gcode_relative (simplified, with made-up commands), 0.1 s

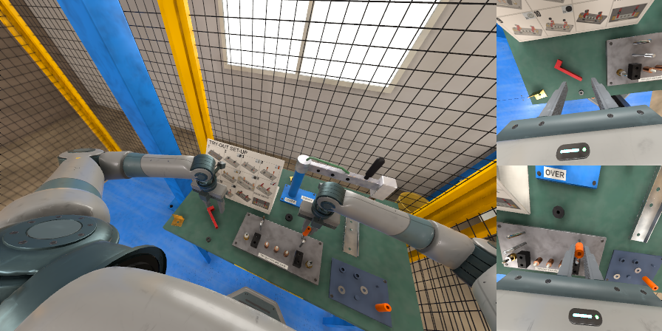R 477 -90 977, 0 0 -100, -1 -100 0, 21. L 403 305 1012, 0 0 -100, 0 -100 0, 60. Base. Camera 129 33 1667, 63 26 -73, 39 -92 0

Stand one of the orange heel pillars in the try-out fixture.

T1 G91 G1 X0.9 Y0.4 Z-4.2 A0.0 B0.0 C0.0 S0.1
